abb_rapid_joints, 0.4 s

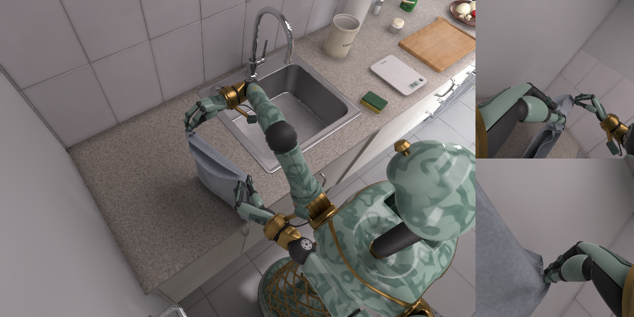R joints 167 30 -106 83 -75 105 71, 238 -526 1226, 78 -7 -63, 63 -5 78, 0, tips 13 33 106, 19 42 106, 3 40 106. L joints 131 -14 88 88 27 15 15, 220 -308 1238, -51 -86 -8, -86 51 5, 0, tips 14 -34 106, 17 -46 107, 4 -42 107. Torso joints 685. Camera 453 -81 1867, -35 -39 -85, -80 60 5
T_ROB_R: MoveAbsJ [167.0,29.8,-105.9,83.1,-75.2,105.0,71.0], vmax, fine, tool0;
T_ROB_R: g_MoveTo 0.0;
T_ROB_R: Set_thumb [12.8,33.4,106.0];
T_ROB_R: Set_index [18.9,42.3,105.6];
T_ROB_R: Set_middle [3.3,40.4,105.5];
T_ROB_L: MoveAbsJ [130.7,-13.6,88.4,88.3,26.5,14.9,15.0], vmax, fine, tool0;
T_ROB_L: g_MoveTo 0.0;
T_ROB_L: Set_thumb [13.5,-34.1,105.9];
T_ROB_L: Set_index [17.2,-45.8,106.5];
T_ROB_L: Set_middle [4.2,-41.6,106.8];
Set_torso [684.7];

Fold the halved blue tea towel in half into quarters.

T_ROB_R: MoveAbsJ [162.1,30.9,-100.5,82.1,-74.1,101.4,70.3], vmax, fine, tool0;
T_ROB_R: g_MoveTo 0.4;
T_ROB_R: Set_thumb [14.2,52.2,100.2];
T_ROB_R: Set_index [16.6,32.1,101.9];
T_ROB_R: Set_middle [4.0,36.1,103.5];
T_ROB_L: MoveAbsJ [122.9,-14.8,87.6,85.6,20.7,15.8,13.0], vmax, fine, tool0;
T_ROB_L: Set_thumb [14.3,-52.3,100.2];
T_ROB_L: Set_index [16.6,-34.6,102.5];
T_ROB_L: Set_middle [4.0,-35.3,103.8];
